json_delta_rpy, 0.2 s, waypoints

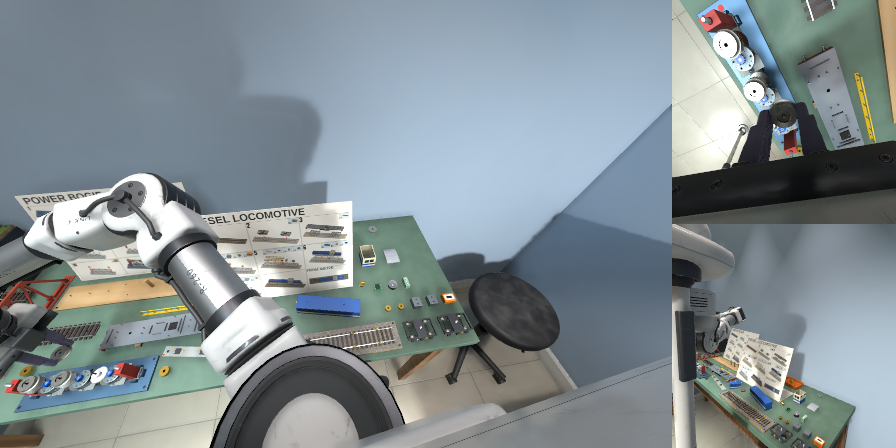R 510 534 138, 0 0 -100, 95 -31 0, 27. Base. Camera 247 -19 675, 66 -16 -73, -23 -97 0

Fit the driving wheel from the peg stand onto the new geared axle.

{"arm": {"position": {"x": -21.4, "y": -20.4, "z": -5.0}, "rotation": {"roll": -0.5, "pitch": 0.1, "yaw": 7.0}, "grip": 0.00}, "base": {"forward": 0.0, "left": 0.2, "turn_left": 0.0}}
